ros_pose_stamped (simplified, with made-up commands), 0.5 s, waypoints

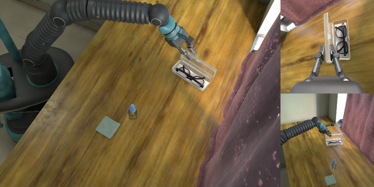R 697 -409 93, 52 -34 -78, -81 -48 -33, 14. Camera 251 -1048 1098, 17 46 -87, 95 -32 1
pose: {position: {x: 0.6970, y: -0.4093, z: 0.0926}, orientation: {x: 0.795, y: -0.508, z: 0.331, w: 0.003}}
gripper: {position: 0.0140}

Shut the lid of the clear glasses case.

pose: {position: {x: 0.6766, y: -0.4221, z: 0.0898}, orientation: {x: 0.733, y: -0.532, z: 0.397, w: -0.147}}
gripper: {position: 0.0097}
